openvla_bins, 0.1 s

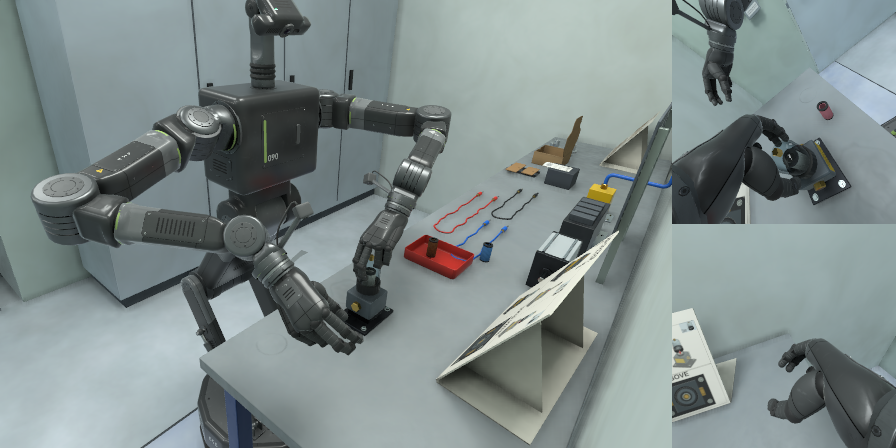R 18 172 695, 66 57 50, 25 46 -85, 50, tips 15 14 124, 24 79 125, 6 79 125, -10 41 66, -21 39 59. L 81 100 951, -5 89 46, 64 -33 70, 57, tips 15 -11 124, 24 -83 125, 6 -82 125, -10 -41 65, -22 -39 59. Base. Camera 1516, 6 -89 -46

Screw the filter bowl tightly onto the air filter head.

128 128 128 128 128 128 134 128 128 128 128 128 128 128 128 128 128 128 128 128 128 128 128 128 128 129 107 117 150 128 128 128 128 128 128 128 128 128 128 128 128 128 128 128 128 128 128
